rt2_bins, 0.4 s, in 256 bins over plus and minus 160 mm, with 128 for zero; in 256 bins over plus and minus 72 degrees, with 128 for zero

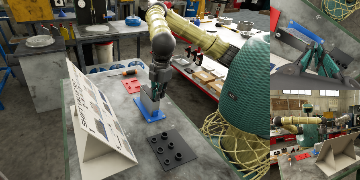R 630 -3 122, -2 -1 -100, -38 93 0, 9. Camera 876 511 554, -21 -78 -59, -97 26 1

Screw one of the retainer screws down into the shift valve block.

0 128 133 128 128 128 88 255
